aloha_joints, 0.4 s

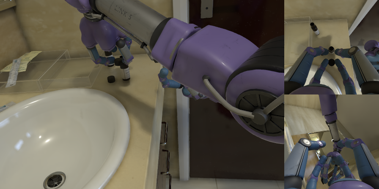R joints 23 -7 33 -111 135 52, 519 38 909, 0 77 64, 69 -46 55, 60, tips 0 -40 179, 40 0 179, 0 40 179, -40 0 178. L joints 29 -8 82 56 -108 120, 721 65 912, 33 -49 -80, -27 -87 42, 35, tips 0 27 179, 27 0 179, 1 -27 179, -28 1 179. Camera 202 471 1161, 62 -58 -53, -72 -68 -11
[0.513, -0.136, 1.433, 0.975, -1.877, 2.088, 0.18, 0.000, 0.027, 0.179, 0.027, 0.000, 0.179, 0.001, -0.027, 0.179, -0.028, 0.001, 0.179, 0.393, -0.126, 0.572, -1.937, 2.361, 0.909, 0.31, 0.000, -0.040, 0.179, 0.040, 0.000, 0.179, 0.000, 0.040, 0.179, -0.040, 0.000, 0.178]

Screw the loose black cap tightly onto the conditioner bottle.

[0.448, -0.117, 1.355, 0.908, -1.696, 1.960, 0.10, 0.000, 0.027, 0.179, 0.027, 0.000, 0.179, -0.003, -0.022, 0.177, -0.022, -0.003, 0.177, 0.393, -0.127, 0.573, -1.936, 2.360, 0.909, 0.31, 0.000, -0.040, 0.178, 0.039, 0.000, 0.178, 0.000, 0.040, 0.179, -0.041, 0.000, 0.178]
